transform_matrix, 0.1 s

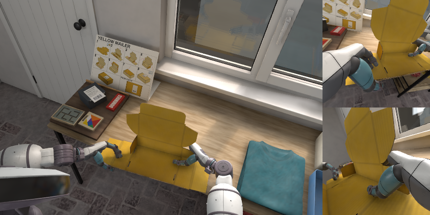R 754 -130 782, -27 79 -55, 80 50 33, 46, tips 31 26 153, 30 94 155, 6 91 155. L 580 122 793, 9 -69 -72, -99 -11 -1, 56, tips 21 -20 153, 30 -96 154, 6 -96 154. Base. Camera 101 -323 1895, 61 27 -75, 43 -90 3
right matrix: -0.530 0.804 -0.270 0.754 0.351 0.498 0.793 -0.130 0.772 0.325 -0.546 0.782; gripper: 0.046; thumb: 0.031 0.026 0.153; index: 0.030 0.094 0.155; middle: 0.006 0.091 0.155
left matrix: 0.070 -0.994 0.085 0.580 -0.714 -0.110 -0.692 0.122 0.697 -0.012 -0.717 0.793; gripper: 0.056; thumb: 0.021 -0.020 0.153; index: 0.030 -0.096 0.154; middle: 0.006 -0.096 0.154
base: 0.000 0.000 0.000

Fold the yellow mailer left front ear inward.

right matrix: -0.537 0.802 -0.260 0.754 0.356 0.495 0.793 -0.129 0.765 0.333 -0.552 0.777; gripper: 0.050; thumb: 0.021 0.022 0.153; index: 0.030 0.094 0.154
left matrix: 0.070 -0.994 0.083 0.604 -0.713 -0.108 -0.693 0.117 0.698 -0.010 -0.716 0.799; thumb: 0.022 -0.020 0.153; middle: 0.006 -0.097 0.155
